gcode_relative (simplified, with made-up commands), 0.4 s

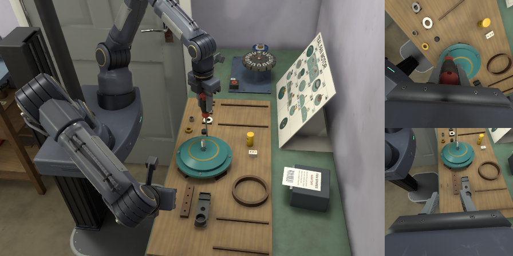R 389 -419 212, 1 71 -71, 100 -2 0, 50. L 454 -20 199, 0 0 -100, 78 -63 0, 31. Base. Camera 605 -986 958, -15 74 -66, 99 15 -6

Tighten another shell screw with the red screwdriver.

T2 G91 G1 X-2.0 Y1.5 Z-0.1 A0.0 B-0.2 C-44.6 S0.0
